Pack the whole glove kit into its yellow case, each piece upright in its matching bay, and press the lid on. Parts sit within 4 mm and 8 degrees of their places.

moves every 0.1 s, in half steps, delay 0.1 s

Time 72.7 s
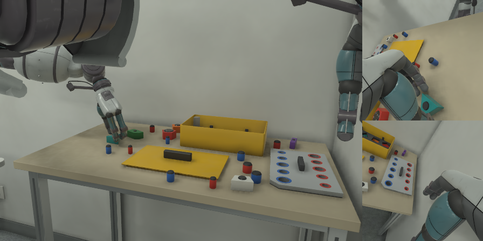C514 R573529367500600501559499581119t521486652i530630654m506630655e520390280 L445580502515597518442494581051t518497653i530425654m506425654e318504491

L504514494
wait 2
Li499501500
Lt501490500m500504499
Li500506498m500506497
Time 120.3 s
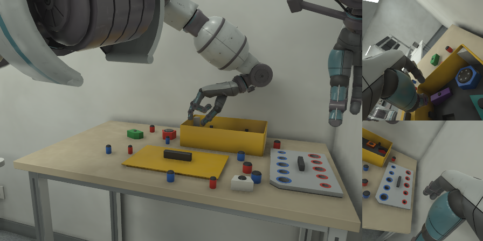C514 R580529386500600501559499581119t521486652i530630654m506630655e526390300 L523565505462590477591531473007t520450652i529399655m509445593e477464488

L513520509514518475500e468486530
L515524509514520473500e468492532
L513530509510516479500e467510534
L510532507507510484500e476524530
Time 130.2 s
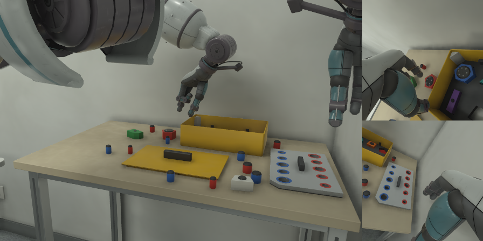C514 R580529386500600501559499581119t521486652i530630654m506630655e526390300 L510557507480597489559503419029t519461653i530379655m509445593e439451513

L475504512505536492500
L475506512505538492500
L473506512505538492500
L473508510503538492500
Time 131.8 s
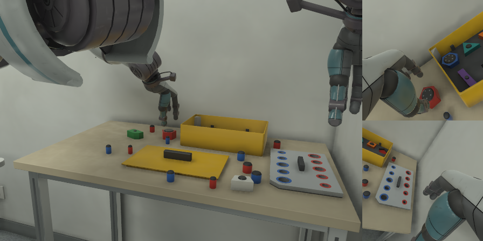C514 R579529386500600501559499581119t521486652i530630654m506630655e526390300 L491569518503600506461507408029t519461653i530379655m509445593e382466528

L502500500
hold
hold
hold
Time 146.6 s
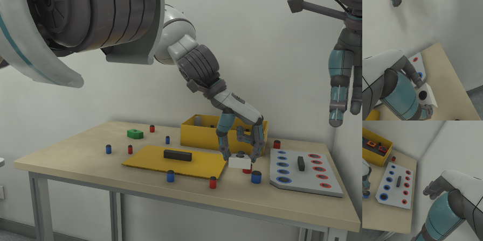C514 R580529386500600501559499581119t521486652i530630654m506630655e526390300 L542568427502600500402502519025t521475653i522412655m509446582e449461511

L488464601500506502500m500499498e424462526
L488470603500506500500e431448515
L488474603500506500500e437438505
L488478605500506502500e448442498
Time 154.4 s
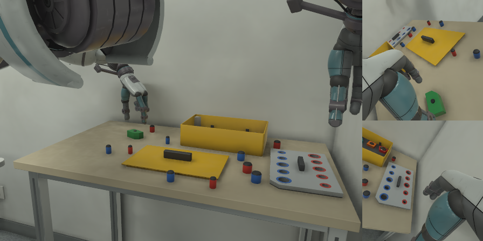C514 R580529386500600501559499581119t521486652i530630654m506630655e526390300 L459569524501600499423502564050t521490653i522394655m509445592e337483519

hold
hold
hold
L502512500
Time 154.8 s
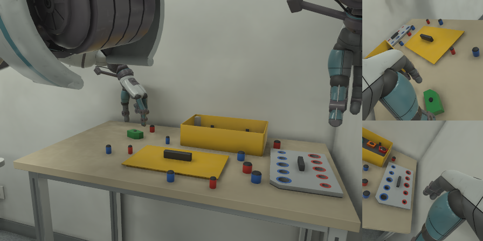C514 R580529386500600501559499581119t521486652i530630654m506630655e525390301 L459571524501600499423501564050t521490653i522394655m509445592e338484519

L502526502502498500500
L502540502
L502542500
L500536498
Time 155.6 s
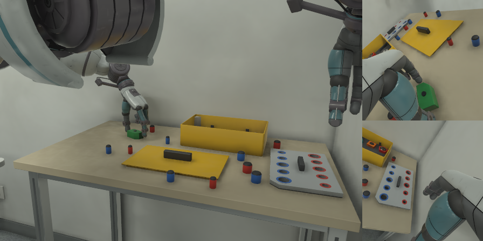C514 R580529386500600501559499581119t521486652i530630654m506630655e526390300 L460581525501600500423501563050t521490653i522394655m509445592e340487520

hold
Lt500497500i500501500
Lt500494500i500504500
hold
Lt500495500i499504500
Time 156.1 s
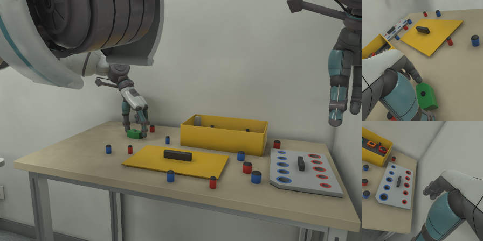C514 R580529386500600501559499581119t521486652i530630654m506630655e525390301 L460581525501600500422501563047t521488653i522396655m509445592e340487520

Lt500496500i500504500
Lt500496500i500504500
Lt500496500i500505500
Lt500496500i500505500
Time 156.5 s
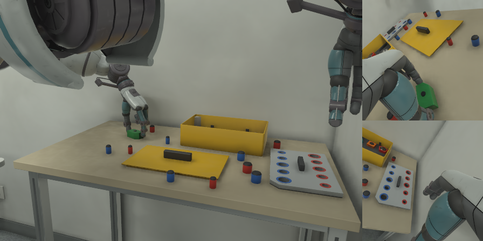C514 R580529386500600501559499581119t521486652i530630654m506630655e525390301 L460581525501600500422501563040t521483653i521400655m509445592e340487520

Lt500501500i500501500
Lt500497500i500504500
Lt501493499i501507499m500500496
Lt501490499i501509499
L500498500m500500496
L500490500t500490499i501510499m500500496
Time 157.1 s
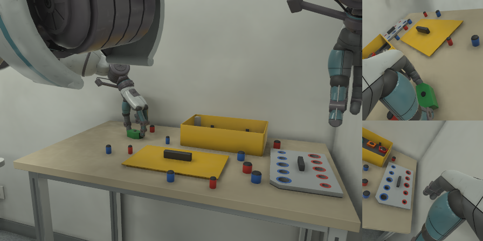C514 R580529386500600501559499581119t521486652i530630654m506630655e525390301 L460581525501600500422501563036t521481653i521404655m509445590e340487520

L500478500500498500500m500500496
L500472496500488500500m500500496
L503472492500476500500m500500496
L503478490500468500500
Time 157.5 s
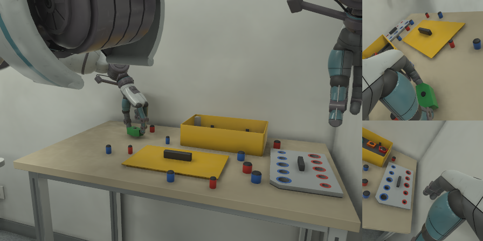C514 R580529386500600501559499581119t521486652i530630654m506630655e525390301 L460578525501600500420501560035t521480653i521404655m509445585e338486519

L503482490500464498500m500500496e471484486
Re504500496 L503488490500460498500e473482486
L503490488500460500500
L505492488500460500500m500499499
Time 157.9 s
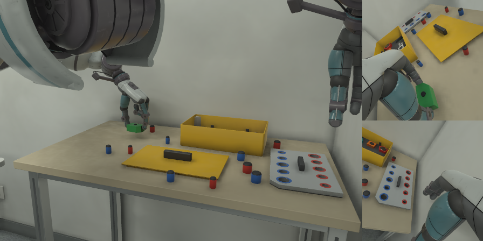C514 R580529386500600501559499581119t521486652i530630654m506630655e525390301 L460574522501600500408501538035t521480653i521404655m509445580e333483516

L503494486500460500500
L503494486500460498500
L503494488500460498500
L503496488500460500500
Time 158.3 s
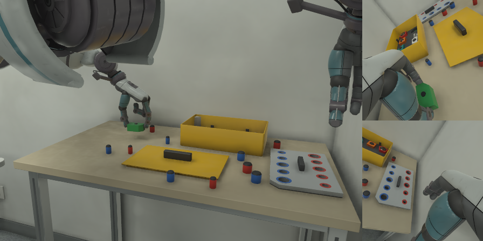C514 R580529386500600501559499581119t521486652i530630654m506630655e526390300 L461573520501600501401501514036t521480653i521404655m509444579e329481514

L505496488500460500500e498496498
L505498488500460500500e498504498
L505498490500462500500e502512500
L503498490500460500500e506512502
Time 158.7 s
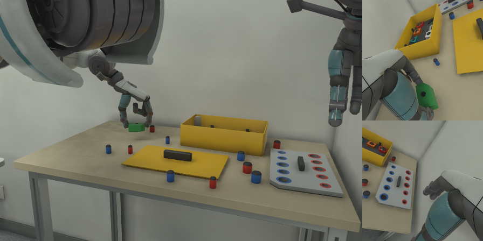C514 R580529386500600501559499581119t521486652i530630654m506630655e526390300 L462572518501600501402501481036t521480653i521404655m509444579e327481513

Re498500502 L505498490500460500500
L505498490500460500500
L505498488502460500500
L503502486500460500500
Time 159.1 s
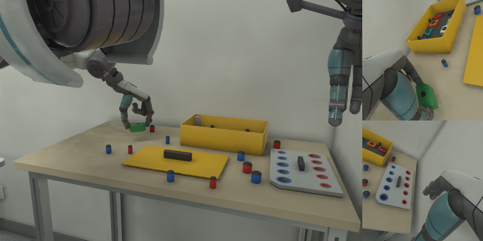C514 R579528386500600501559499581119t521486652i530630654m506630655e526390300 L463571516501600501411501454036t521480653i521404655m509444579e329483515

L505500490500462500500
L503500492500470500500
L502500494502478502500
L500500496500488502500
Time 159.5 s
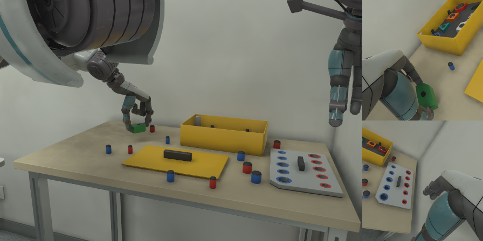C514 R580529386500600501559499581119t521486652i530630654m506630655e526390300 L464572514501600501426501432036t521480653i521404655m509444579e334485517

L500500498500496500500
L500500500
hold
L500500500
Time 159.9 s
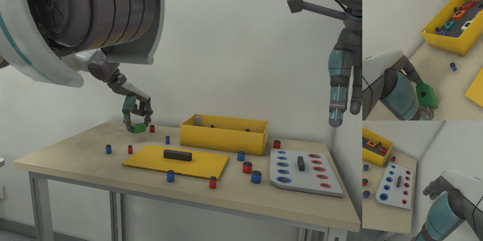C514 R580529386500600501559499581119t521486652i530630654m506630655e526390300 L464572513501600501430501428036t521480653i521404655m509444579e335486518

L500510500
L498518500498502500500
L498526500
L498526500
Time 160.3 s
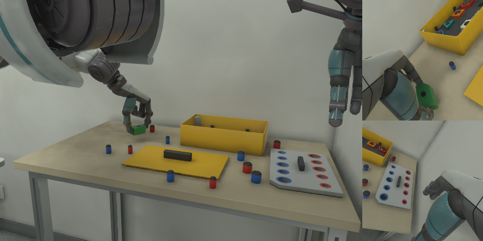C514 R580529386500600501559499581119t521486652i530630654m506630655e526390300 L464574513501600501430501429036t521480653i521404655m509444579e335487518

L500524498
L500520500
L500518500
L500516500e502504502
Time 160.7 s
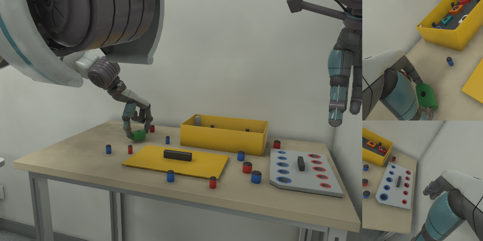C514 R580529386500600501559499581119t521486652i530630654m506630655e526390300 L464579513501600500430501429036t521480653i521404655m509444579e336489518

L500510500e504498502
hold
hold
hold
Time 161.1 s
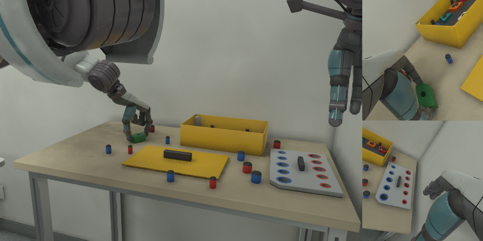C514 R580529386500600501559499581119t521486652i530630654m506630655e526390300 L464581513501600500430501429036t521480653i521404655m509444579e337489519

L500500500t500495500i501505500
Lt500499500i500501500
Lt500501500i500499500
hold
Lt500501500i500499500
Lt500501500i500499500
Lt500505500i500495500m500500501
Lt500506500i500494500m500501506
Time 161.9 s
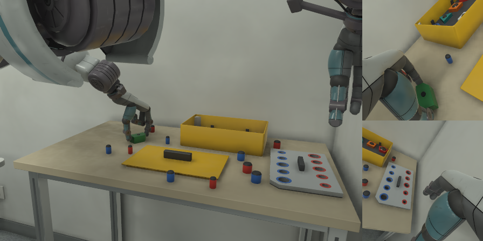C514 R580529386500600501559499581119t521486652i530630654m506630655e526390300 L464581513501600500430501429039t521483653i521402655m509444579e337490519

Lm500502509
Lt500502500m500502509
L500494500m500500507
L500482500m500499505
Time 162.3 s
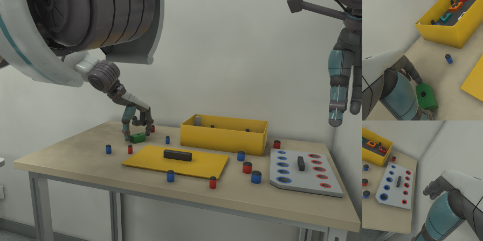C514 R580529386500600501559499581119t521486652i530630654m506630655e526390300 L464581513501600500430501429046t521488653i521396655m509447589e337490519

L500472500
L500468500
L500474500
L500486500
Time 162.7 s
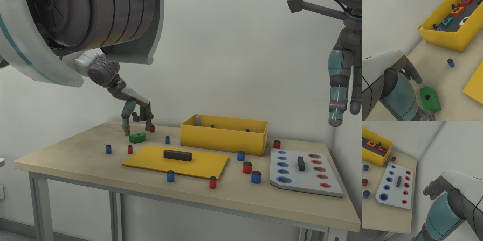C514 R580529386500600501559499581119t521486652i530630654m506630655e526390300 L464575513501600500430501429047t521488653i521396655m509445592e335488518

hold
hold
Lt502491500i502494500
Lt501491500
Lt500491500i502494500
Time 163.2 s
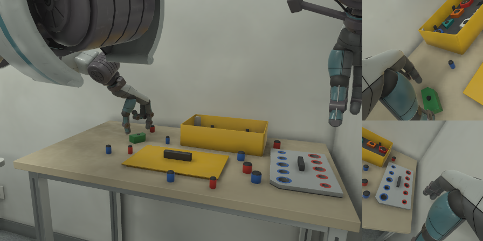C514 R580529386500600501559499581119t521486652i530630654m506630655e526390300 L464574513501600500430501429044t522484653i522393655m509445592e335487518

Lt500492500i502494500
Lt500493500i502494499
Lt501493500i502494499
Lt501493500i502496500
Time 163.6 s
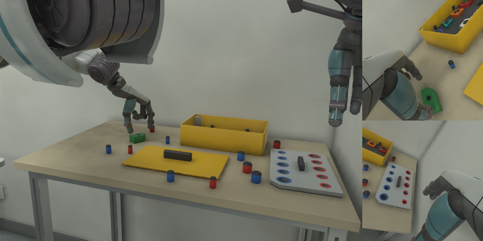C514 R580529386500600501559499581119t521486652i530630654m506630655e526390300 L464574513501600500430501429038t522474653i525386654m509445592e335487518

Lt502493500i503498500
Lt501493500i503499500
Lt501493500i503500500
Lt501493499
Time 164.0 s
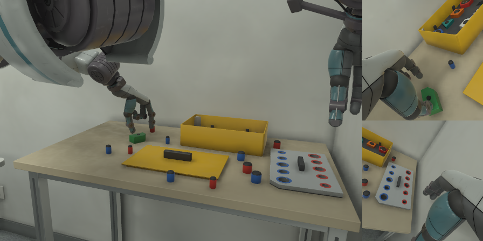C514 R580529386500600501559499581119t521486652i530630654m506630655e526390300 L464574513501600500430501429031t524466653i528383654m509445592e335487518

Lt501493499
L500498500500502500500t501493500
L500490500500506498500
L500484502500512498500
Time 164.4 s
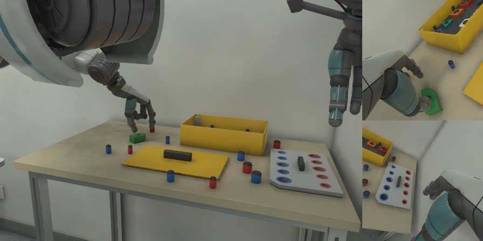C514 R580529386500600501559499581119t521486652i530630654m506630655e526390300 L464574513501600500429501430023t525457653i529383654m509445592e335487518

L498482502498522498500
L496484504498530496500e469486482
L496488504498534496500e467484484
Re498500502 L496492504496536496500e471488484
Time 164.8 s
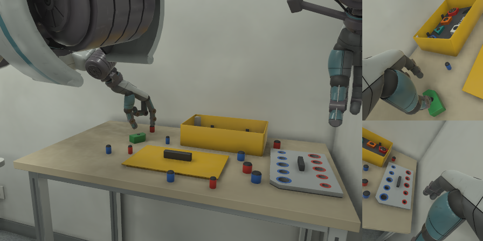C514 R580529386500600501558499581119t521486652i530630654m506630655e526390300 L463571513503600499418502443021t525456653i530383654m509445592e330485515

L496496506496538496500e471494484
Re504500496 L498496506496538494500
L496502504496538496500e490488493
L496500506494536496500
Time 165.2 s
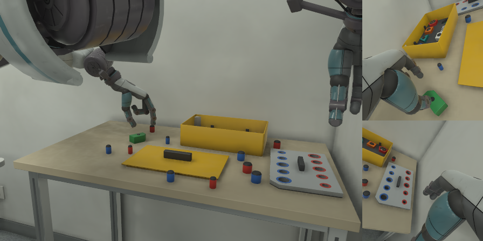C514 R580529386500600501558499581119t521486652i530630654m506630655e527390299 L463570514505600497407504464021t525456653i530383654m509445592e325484512

L497496508494536496500
L496502506494536496500
L498502506496538496500
L497502508496538498500e515498509
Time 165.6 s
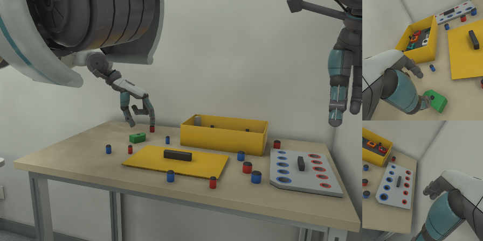C514 R580529386500600501559499581119t521486652i530630654m506630655e526390300 L462570515506599492401506490021t525456653i530383654m509445592e325481512

L498502506494538500500e517504511
L498502506494538500500
L498506504494538498500
L500504504494538498500e527512516
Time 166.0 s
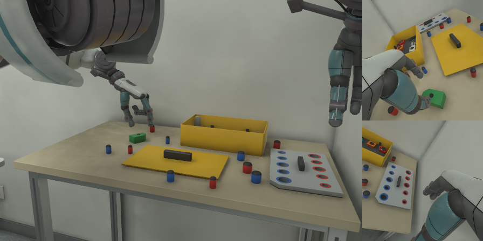C514 R580529386500600501559499581119t521486652i530630654m506630655e526390300 L461571516505599487402507520021t525456653i530383654m509445592e328482514

L498504504494538500500
L500504506494538500500
L498506504494538502500e541508521
L500504504496536502500
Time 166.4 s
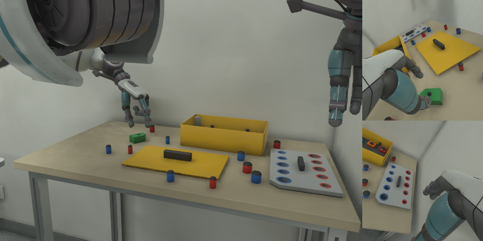C514 R580529386500600501559499581119t521486652i530630654m506630655e526390300 L460571517502598482412510546021t525456653i530383654m509445592e334485517

L500502504496528500500
L500502504496520500500
L500502502498510502500
L500502500500504502500
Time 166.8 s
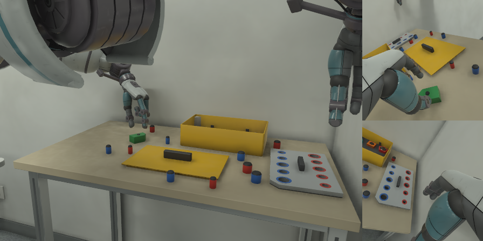C514 R580529386500600501559499581119t521486652i530630654m506630655e526390300 L460572517499598479421511560021t525456653i530383654m509445592e341487520

hold
hold
L500514500t500499499
L502528500502498502500
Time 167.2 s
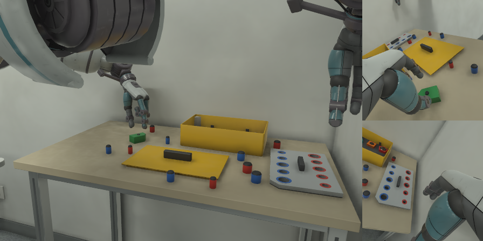C514 R580529386500600501559499581119t521486652i530630654m506630655e526390300 L460572517497598479422511562021t525456653i530383654m509445592e342487521

L500540500e514508505
L498542502t500499500e508508503
L496538506e506508502
L494526506
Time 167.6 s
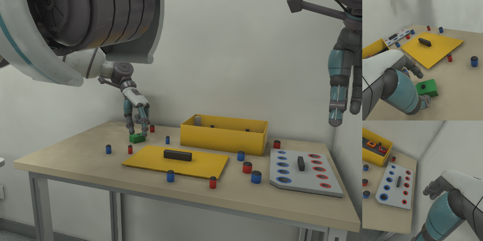C514 R580529386500600501559499581119t521486652i530630654m506630655e526390300 L460580518496598480421510561020t525454652i530383654m509445592e344489522

L496512506
L498504502
hold
hold
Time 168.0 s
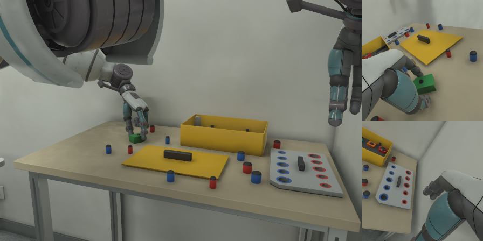C514 R580529386500600501559499581119t521486652i530630654m506630655e526390300 L459583518497598480421510561019t525454653i530383654m509445592e344490522

hold
hold
Lt501491498i500507501
hold
Lt501491498i500506501
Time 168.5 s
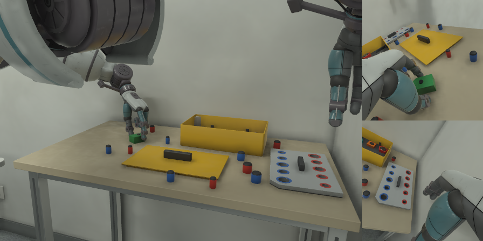C514 R580529386500600501559499581119t521486652i530630654m506630655e526390300 L459583518497598480421510561019t525454652i530383654m509445592e344490522

Lt502491497i501505500
Li500503500
Lt501492497
Lt499491496i500504500
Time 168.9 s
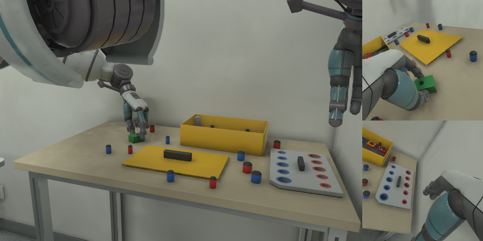C514 R580529386500600501559499581119t521486652i530630654m506630655e526390300 L459583518497598480421510561005t527443650i530389655m509445592e344490522

Lt499491496
Lt499491496
Lt500491496
hold
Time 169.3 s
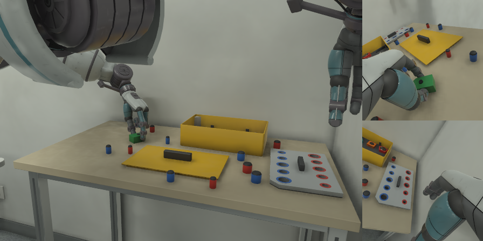C514 R580529386500600501559499581119t521486652i530630654m506630655e526390300 L459583518497598480421510561003t526440649i530388655m509445592e344490522

hold
L500488500
L500476500
L506460498
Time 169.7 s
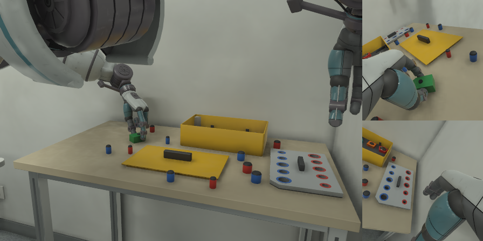C514 R580529386500600501559499581119t521486652i530630654m506630655e526390300 L459583518497598480421510561002t525439648i530387655m509445592e344490522

L516448495498498500500
L539436491498494498500e512474505
L561432485498490498500
L584436478498488500500
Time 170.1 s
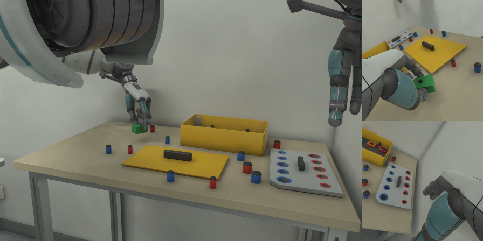C514 R579529386500600501559499581119t521486652i530630654m506630655e526390300 L463572517498598480420510560002t525439648i530387655m509445592e344486522

L596446477498486500500e557476520
Re500500498 L602458476498484498500e565476519
L604464474498482496500e567478517
L608470474498482496500e573480517
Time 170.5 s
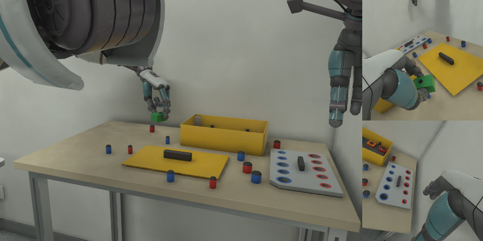C514 R580529386500600501559499581119t521486652i530630654m506630655e525390301 L482561513500598478415511551002t525439648i530387655m509445592e355481526

Re500502500 L608478472498482496500e579482516
L608484472498482496500e581482512
L610482474498482494500e588476509
Re500502502 L610494472498482494500e590482507
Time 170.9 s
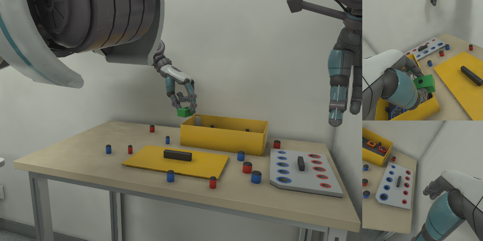C514 R580528386500600501559499581119t521486652i530630654m506630655e526390300 L505555507504597477409514540002t525438648i530387655m509445592e372476529

L612496472498482494500e592484503
L610500472498482496500e594480499
Re498500500 L610500474500482496500e601472493
L608510472500482496500e603476488
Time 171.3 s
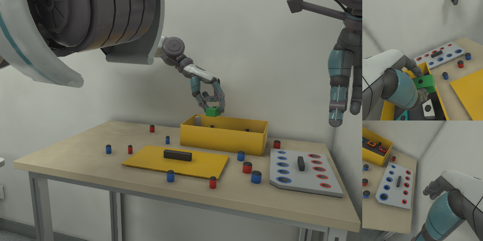C514 R580529386500600501559499581119t521486652i530630654m506630655e526390300 L529553501510597476405516528002t525438648i530387655m509445592e392472529

L608510474500484494500e602474484
L592524477500486496500
L573528483500488496500
L547530489500490496500
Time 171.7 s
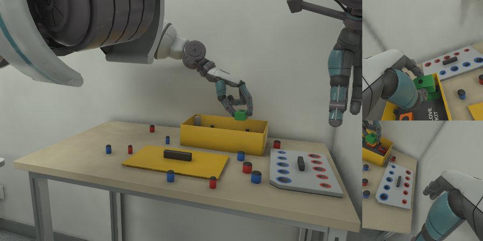C514 R580529386500600501559499581119t521486652i530630654m506630655e526390300 L551556495514596477403518517002t525438648i530387655m509445592e414468526

L524528496
L508518501
hold
hold
